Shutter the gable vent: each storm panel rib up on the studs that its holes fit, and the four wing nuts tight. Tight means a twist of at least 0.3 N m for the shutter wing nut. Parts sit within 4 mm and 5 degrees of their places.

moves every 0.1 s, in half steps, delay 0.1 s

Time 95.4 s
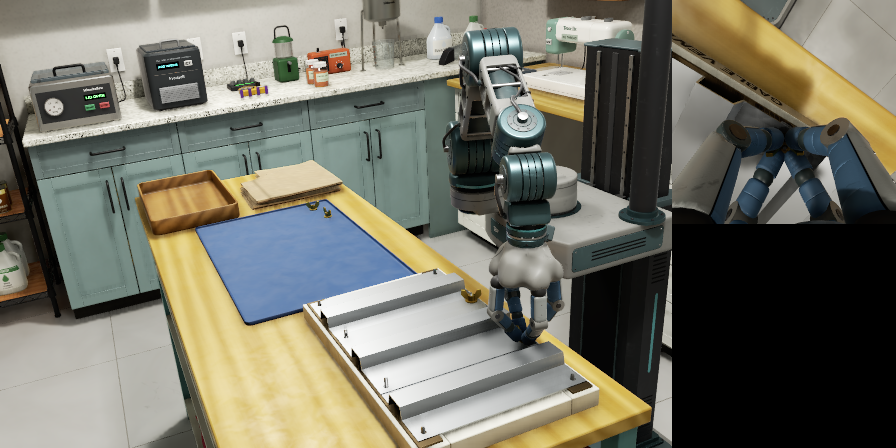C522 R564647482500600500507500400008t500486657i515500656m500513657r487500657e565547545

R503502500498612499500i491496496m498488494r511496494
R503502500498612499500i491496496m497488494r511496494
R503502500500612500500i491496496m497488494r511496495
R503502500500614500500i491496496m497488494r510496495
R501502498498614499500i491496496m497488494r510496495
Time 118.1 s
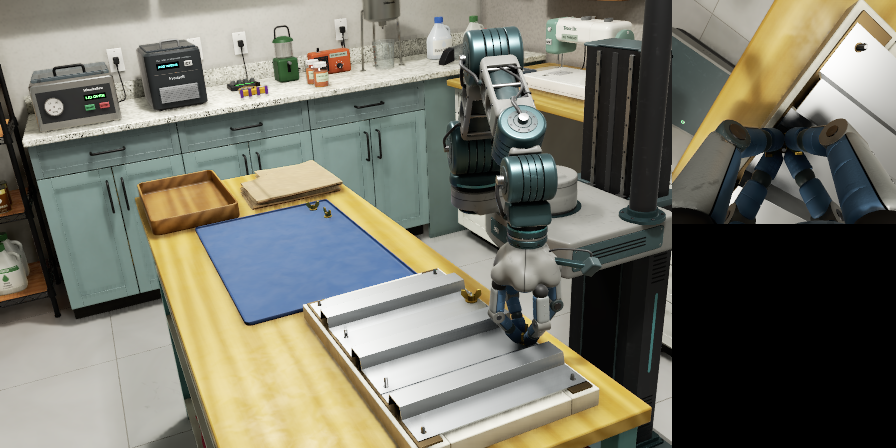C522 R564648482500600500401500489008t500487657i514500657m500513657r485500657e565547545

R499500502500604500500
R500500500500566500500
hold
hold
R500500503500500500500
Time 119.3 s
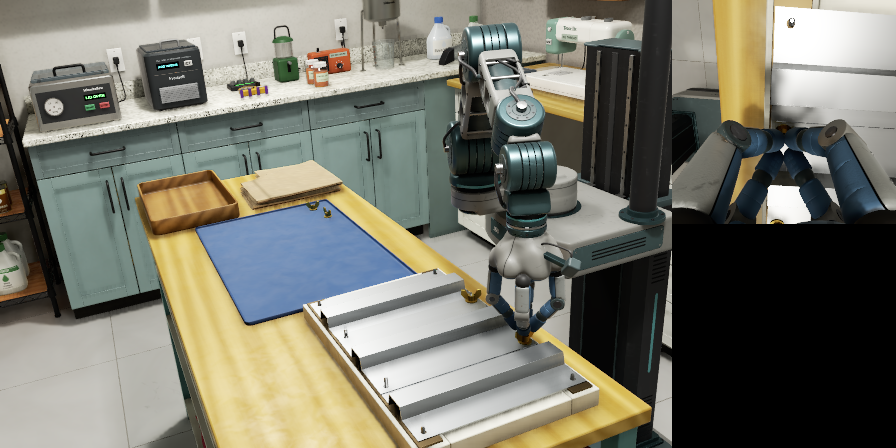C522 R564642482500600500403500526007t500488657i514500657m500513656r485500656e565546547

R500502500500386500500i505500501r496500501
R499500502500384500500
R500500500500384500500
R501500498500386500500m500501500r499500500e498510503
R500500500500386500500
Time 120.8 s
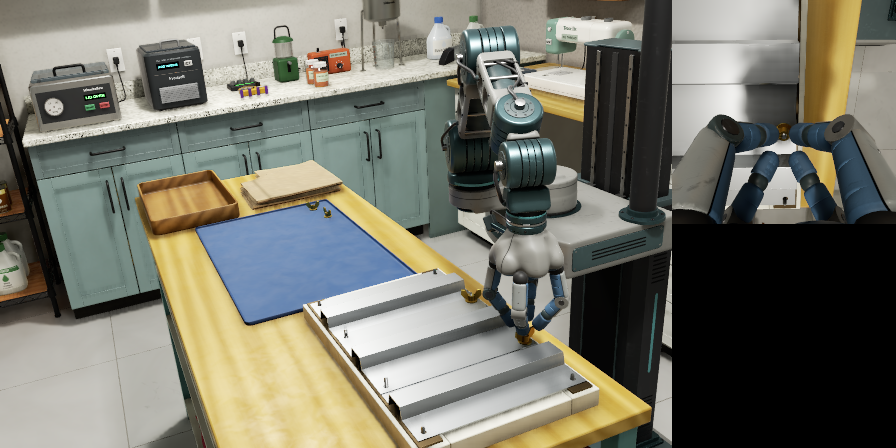C522 R564642482500600500595500469022t500480657i521500658m500520657r479500657e565547548

R500500500500386500500
R499500502500386500500
R500498500499384502500
R500504500499390502500
R502522501500416500500
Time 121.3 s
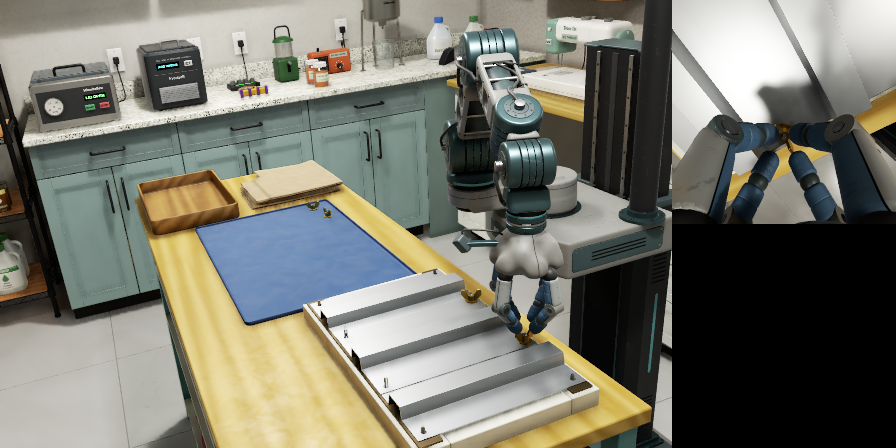C522 R564642482500600500575500566022t500480657i521500658m500520657r479500657e564548548

R500540500500454500500t500505500i495500500m500496500r505500500
R500532500500518500500
R499512502500576500500t500505500i495500500
R499500502500606500500t500500499i495500500r505500500
R500500500500610500500i495500500m500501500r505500500
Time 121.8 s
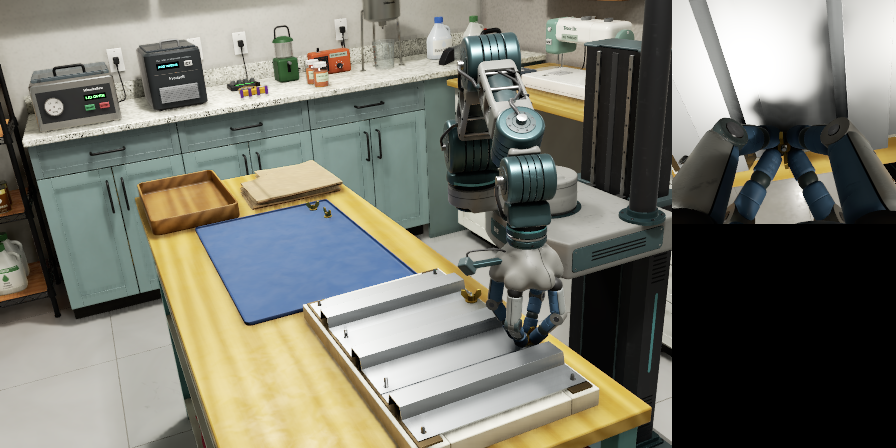C522 R564648482500600500565500576016t500483658i516500658m500518657r484500657e564550546

R500500500500610500500i495500500r505500500e500504500
R500500500500610500500t500504499i495500498m500495498r503500498
R499500502500612500500t500510496i488500492m500486493r511500493
R500500500500612500500t500514493i481500487m500479489r518500488
R500500500500610500500t500513493i479500486m500480489r520500487
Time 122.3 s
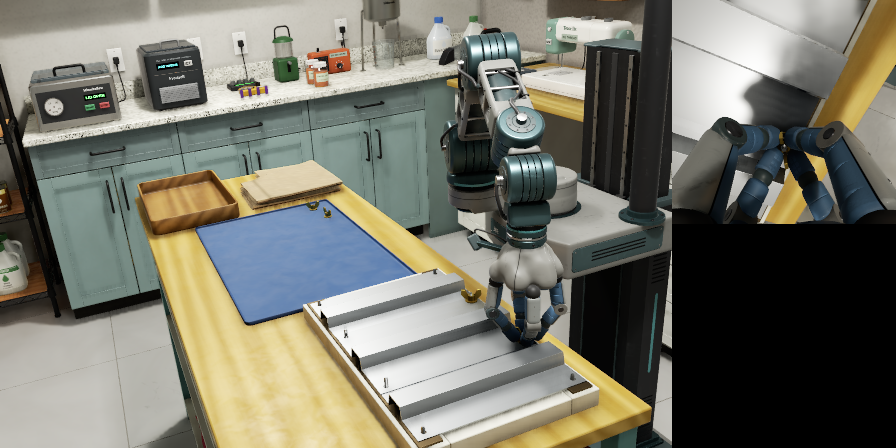C522 R564648482500600500599500486013t500484657i514500658m500516657r486500658e565549546

R500500500500610500500i480500488m500483491
R500498500500610500500
R500498500500610500500
R500498500500610500500t500511495i480500488e499504502
R500498500500610500500
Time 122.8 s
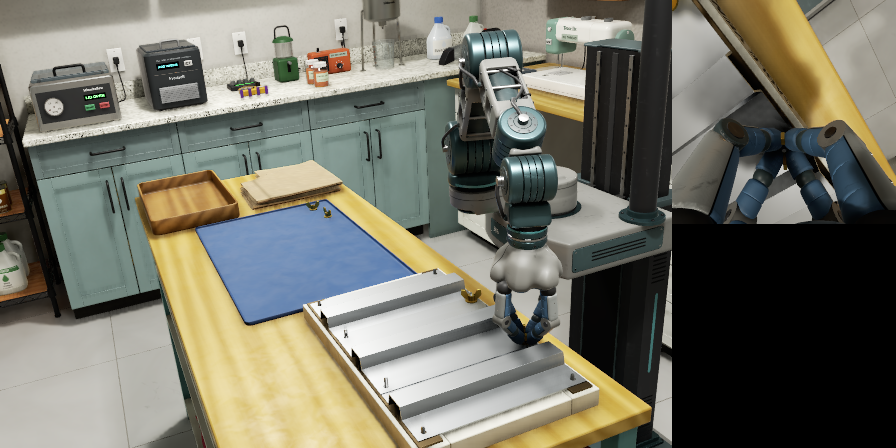C522 R564648482500600500542500409009t500486656i513500657m500514656r487500656e565548545

R500498500498610499500
R500500500498612499500
R500500500500612500500
R500500500500610500500
R500500500500610500500
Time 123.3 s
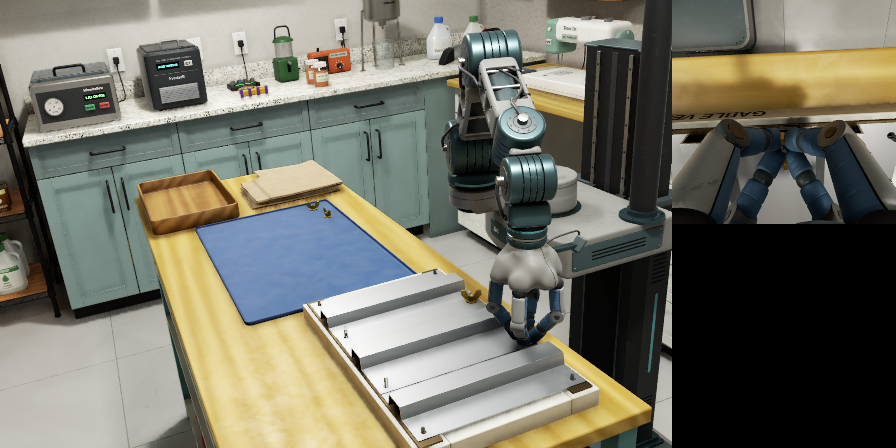C522 R564648482500600500446500416009t500486656i513500657m500514656r487500656e565548545

R499500502498610499500
R499500502498610499500
R499500502500612500500
R499500502500612500500e500502500
R499500502500610500500
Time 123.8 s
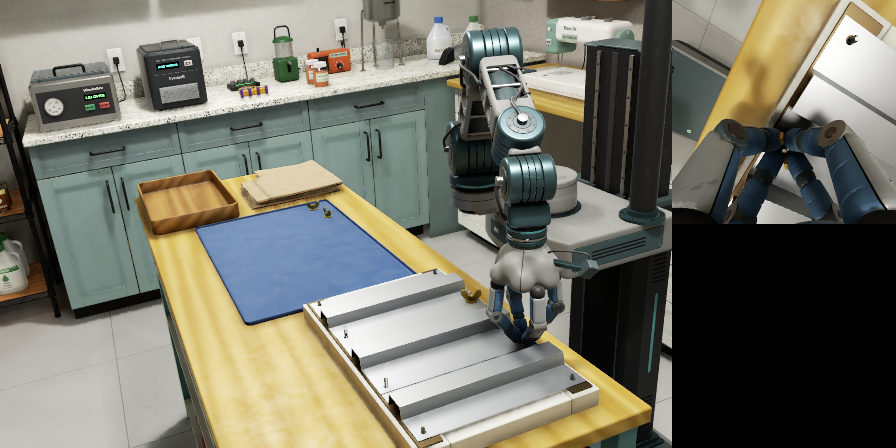C522 R564648482500600500400500498009t500486656i513500657m500514656r487500656e565547545

R499500502500604500500
R500500500500596500500
R499500502500580500500
R499500502500564500500
R500500500500538500500
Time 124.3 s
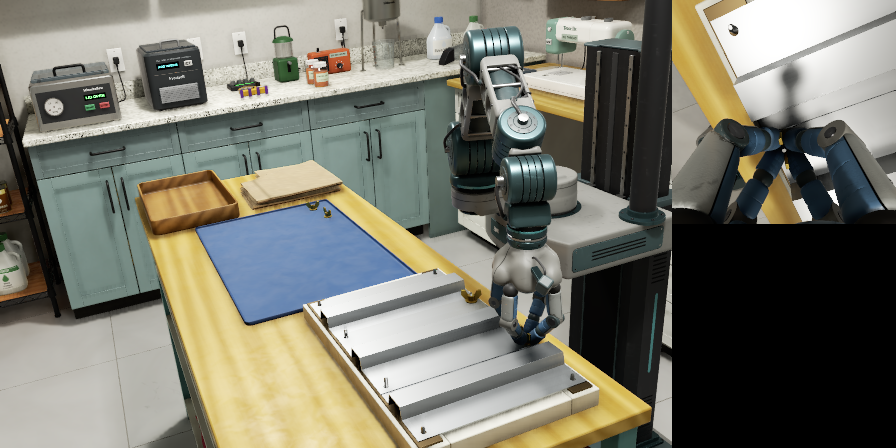C522 R564648482500600500433500575010t500485657i513500657m500515657r487500656e565547545

R500500500500518500500
hold
Rt500512493m500482489r518499489
hold
R499498502500496500500t500506497i490500495m500491495r509500495
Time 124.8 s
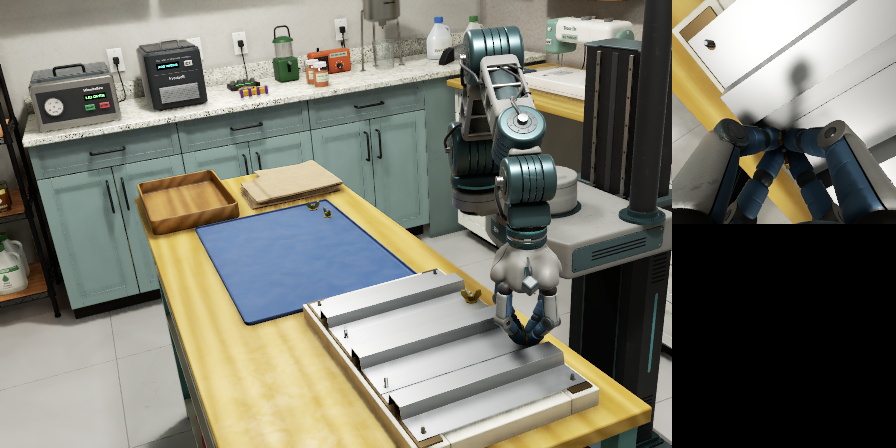C522 R564648482500600500445500584011t500485657i513500657m500515657r487500656e565547544

R499492502500480500500t500500501i499500500m500500501r501500500
R499488502500478500500t500498500i502500500m500503500r498500500
Rt500496500i504500500m500504500r497500500
hold
hold
